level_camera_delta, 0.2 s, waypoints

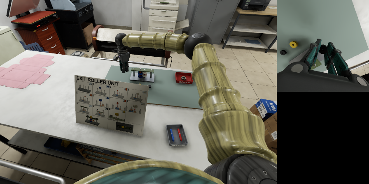R -108 609 841, 0 100 0, -50 0 86, 21. Base. Head -24 46. Camera 726, 0 72 70, 100 0 0

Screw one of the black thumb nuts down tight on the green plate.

R509483505499465500479 E500500
